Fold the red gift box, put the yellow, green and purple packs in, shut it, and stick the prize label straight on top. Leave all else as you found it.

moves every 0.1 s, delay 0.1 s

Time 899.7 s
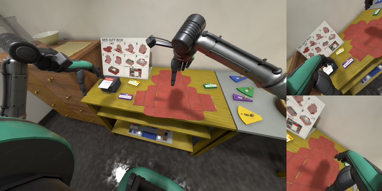C548 R529568344500600501537500593096t515488623i521606624m504606625r487607622l472604602e584545268 L437565332499600500462499407096t515512623i521394624m504394625r487393622l472396602e390577265

hold
B498496505
B493486516
B487474531
B483466540
B483465540
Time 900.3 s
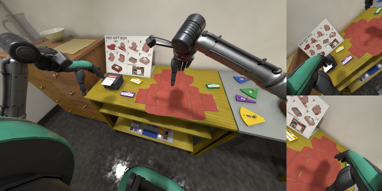C548 R529568344500600500537500593096t515488623i521606624m504606625r487607622l472604602e584545268 L437566332499600499462499407096t515512623i521394624m504394625r487393622l472396602e390577267

B486473531
B493486517
hold
hold
hold
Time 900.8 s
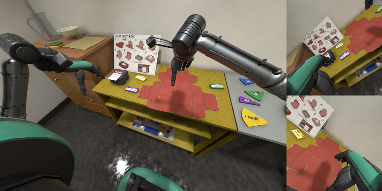C548 R529568344500600501537500593096t515488623i521606624m504606625r487607622l472604602e584545268 L437565332499600500462499407096t515512623i521394624m504394625r487393622l472396602e390577265

hold
hold
hold
hold
hold
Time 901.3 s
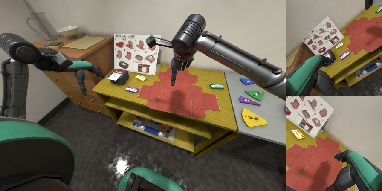C548 R529568344500600501537500593096t515488623i521606624m504606625r487607622l472604602e584545269 L437565332499600500462499407096t515512623i521394624m504394625r487393622l472396602e390577265

hold
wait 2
R502502499499498500500e501505499
R506507498496494501500e502513496 L500500500
R513513497494490501500e503523492
R520518495492487502500e503532487
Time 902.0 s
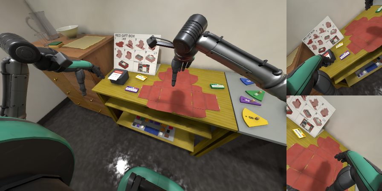C548 R530569344499600498534502594096t515488623i521606624m504606625r487607622l472604602e584547268 L437565332499600499462499407096t515512623i521394624m504394625r487393622l472396602e390577265

R528525493491485502500e504539483
R535532490491483502500e504543478
R542538488491482501500e503544473
R547541484492482501500e501542470
R549543480493484500500e501539468
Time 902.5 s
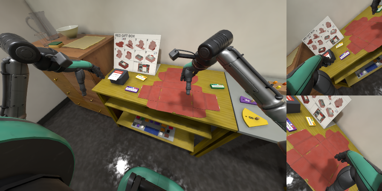C548 R545582339499599483508517598096t515488623i521606624m504606625r487607622l472604602e586566258 L437565332499600500462499407096t515512623i521394624m504394625r487393622l472396602e390577265

R547541478494486500500e500533469
R540536480495488499500e499526474
R530527483496491499500e499518480
R518518488497495499500e500511488
R508507495e500504495
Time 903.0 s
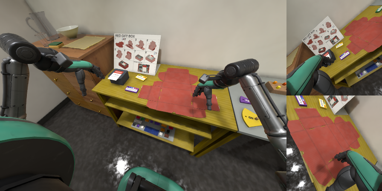C548 R566601330504596474485527595096t515488623i521606624m504606625r487607622l472604602e586582244 L437565332499600499462499407096t515512623i521394624m504394625r487393622l472396602e390577265

hold
hold
hold
hold
Ri501507497m500508499r499507498l498504498
Ri502505498m500513497r498513495l497504498
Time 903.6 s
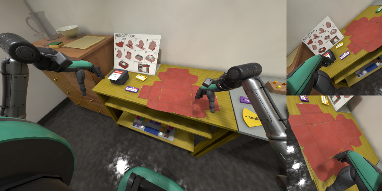C548 R569603328504596472484528595096t515488623i521606624m504606625r487607622l472604602e586583243 L437565332499600500462499407096t515512623i521394624m504394625r487393622l472396602e390577265

Ri502505498m501513496r497513495l496503498
Ri502505498m501513495r498512494l496503498
Ri501505497m500513494r498512493l497503497
Ri501505498m500513494r499512492l498503497
Ri501505497m500512493r499511492l499504497
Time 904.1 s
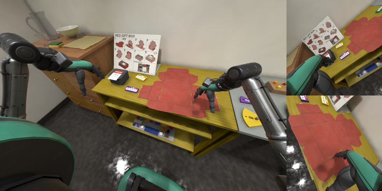C548 R568603328505596473484528595096t515488623i524612622m505626620r484625614l467609599e586583243 L437565332499600500462499407096t515512623i521394624m504394625r487393622l472396602e390577265

Rm500511493r499511491l498507494
Ri500505497m500509494r499510490l498506494
Ri500505497m500506496r499508492
Rm500504497r499505495l498506494
Ri501505497m500504498l498507493
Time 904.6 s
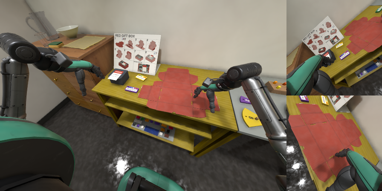C548 R568603328504596473484528595096t515488623i524614621m504642610r483642600l464617592e586583243 L437565332499600500462499407096t515512623i521394624m504394625r487393622l472396602e390577265

Ri501505497
Rm500503498l499502497 Li501494497m500487496r498487495l497496497
Ri500505497m500504497 Li502495498l496497498
Ri500505497 Li502495498m501487496r497487495l496497498
Ri500505497m500503498 Li502495498m501487495r498488493l497496498
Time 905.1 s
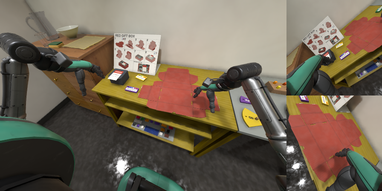C548 R568603328504596473484528595096t515488623i524615620m504648606r482645598l462623585e586583243 L437565332499600500462499407096t515512623i522393624m504384623r486383618l470395602e390577265

Ri500505497m500503497 Li501495498m500487494r498488493
Rm500503497 Li501495498m500487494r499488492l498496497
Ri501505497m500502498 Li501495497m500489493r499489491l499496497
Ri501505497 Li501495497m500491495r499489491l499496497
Ri501505497 Li500495497m500493496r499490490l499496497
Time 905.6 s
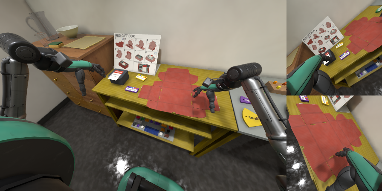C548 R568603328504596473484528595096t515488623i524617619m504653602r482645598l462623585e586583243 L437565332499600500462499407096t515512623i524386621m505365614r483365607l466390598e390577265

Ri500505497 Ll499497497
Ri500505497 Lm500496497r500496495l499497497
Ri500505497 Li501495497m500496497l499497497
Ri501505497
R500501499i501505497 L503501501500501500500i501495497m500497498r499497496
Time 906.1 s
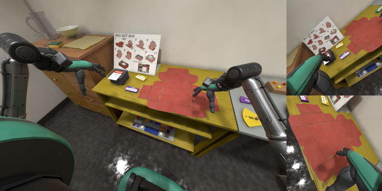C548 R568603328504596473484528595096t515488623i524622616m504653602r482645598l462623585e586583243 L437565332499600500462499407096t515512623i524385620m505356609r483355598l466387596e390577265

R500510499501499500500i501505496 L518511505499505501500i500495497m500497499l499497497e489484501
R500520499i500505496 L534522511497510503500i500495497m500498499l499497497e484474509
R500525499 L544529514496513504500i500495497m500497498e487469519
R501522500i500505496 L546529515496514503500i500495497m500496497l499497497e497476528
R500513500 L547529514496514503500i501495497l499497497e502477533
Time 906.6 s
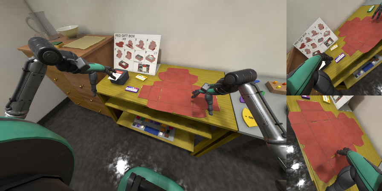C548 R569610328505596473483527595096t515488623i525626614m504653602r482645598l462623585e586585241 L448572336495600496452494412096t515512623i524384620m505352606r482353596l465385595e386569269

R500505500i501505496 L546530513496514503500i501495497m500497497e508482536
L545530514496513502500i501495497l499497497e519495536
Ri501505496 L545530515496513502500i500495497l499497497e532515534
Ri500505496 L547529515497514502500i500495497e542526531
L547529514497514503500i500495497l499497497
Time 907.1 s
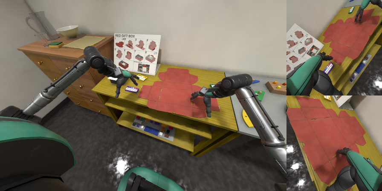C548 R569613328505596473483527595096t515488623i526629611m504653602r482645598l462623585e585586240 L470587343488599490434484427096t515512623i525381618m504347602r482353596l464383593e393564287

Ri500504496 L547530514497514503500i500495497l499497497
Ri500504496 L547530514497514503500i501495497l499497497
Ri501504496 L547530514497514503500i501495496l499497496
L544529513497513503500i501495496l499497496
Ri501504496 L534531510498510503500l499497496
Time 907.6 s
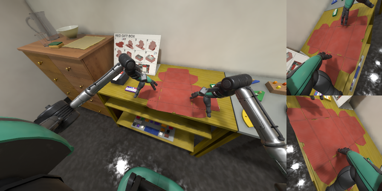C548 R569613328505596473483527595096t515488623i525633608m504653602r482645598l462623585e585586240 L491600349480597487421477444096t515512623i525375614m504347602r482353596l463380589e416574299

Ri500504496 L522531506499507502500i500495496
Ri500504496 L511521503
Ri500504496 Li500495496l499497496
Ri500504496
Ri500504496 Li501495496l498497496
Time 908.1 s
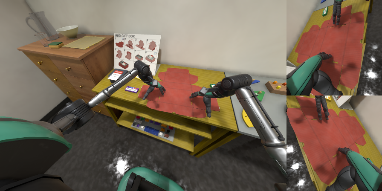C548 R569613328505596473483527595096t515488623i526636605m504653602r482645598l462623585e585586240 L503613353475596487415472455096t515512623i525372612m504346602r482353596l463378587e427577302

Ri501504496 Li501495496
R500504500i501504496 L500504500l499497496
R499512502i501504495 L499512500i500496496l499497496
R498518503i500504495 L499519500i500496496l499498497
R498520504 L500521501i500496496
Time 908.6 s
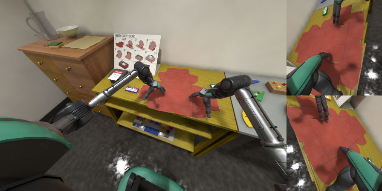C548 R569615329505596473483527595096t515488623i527641600m504653602r482645598l462623585e585586239 L503615353475596487415472455096t515512623i526367608m504346602r482353595l461375583e427577302

R499516503i500504495 L500517500l500501501
Ri501504495 Li500496496l501502503
L500510500i500496496m499501501
R500506502m501499502 Li501496496m500502503
Rm502499502 Li502496496m500503504l500500499
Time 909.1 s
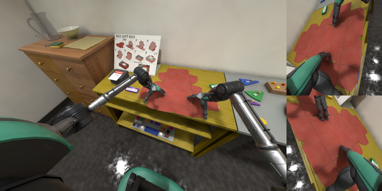C547 R568620331505597476484525596096t515488623i527646594m504654601r482645598l462623585e584588239 L503620355478597489414475455096t515512623i525365606m504346601r482353596l461376584e427579301

R500505500m503499502 L501507500m500504504l500499498
R501505494496500500500 L502507495498501504500i502496496l499498497
R502505486496501500500i500499501m504501498 L504507488497502504500i503496496
R501505480m504504495 L504506483497503504500m502505505
R499503477496502500500i500499501m504504494 L503505480i508497496m505506507l499498497
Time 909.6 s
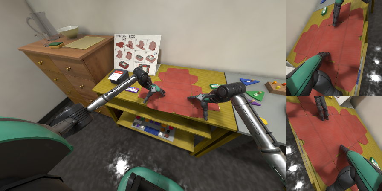C547 R568620328505597476485524596096t515488623i527646594m504656598r482645598l462623585e585588236 L504620353479597490414476455096t515512623i523363605m501345600r482353596l461376585e425580299

R495502476i499498502m505504494 L499505479497504504500i510497496m509506508
R492501476497502500500m505503495 L495505479i509497496m510505507
R490501476m504500499r501499501 L493505479497505503500m510508509
R489501476498502500500i501499501m500497505r503498502 L492504479i499496495m510506506
R489501476i502499502m497496507r505498503 L491504479497505503500i494496495m511503504
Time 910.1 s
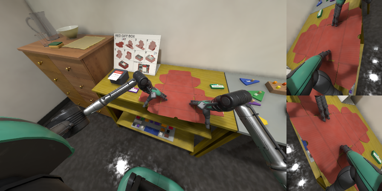C548 R566621316504597474489526596096t515488623i526644596m508662591r481646596l462623585e586591227 L503621344478597490413476457096t515512623i534359599m503344599r482353596l461375583e421581296

R489501476498502500500i503498502m494496506r506498503 L491504479497505504500i494496495m509504504
R489501476498502500500m493493509 L491504479498505503500m507507508
R488501475498502501500i502499501m493491511 L492503479498504503500i499496495m504509510
R489502475498502501500i500500499m496491512r500500499 L491503480498504503500m501510511
R490502476498502500500i499501499m501490512r497503495 L492503482498504503500m497510511
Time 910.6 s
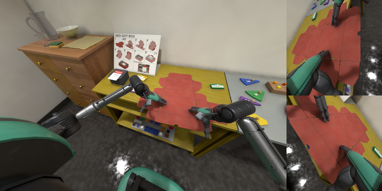C548 R561621306503597475493525596096t515488623i528642598m501659595r485644599l462623585e587594217 L499621336477597491411475462096t515512623i527357597m508342596r482353596l461375583e414581292

R494502484m506490511r493503495 L493504487i500500499m494510511
Ri499501499m510491511r496502498 Lm492510511
R500503497m510490511r499499502 Lm493510510
Rm510490511r502498503 Li500497496
Rm508494506 Lm498510510
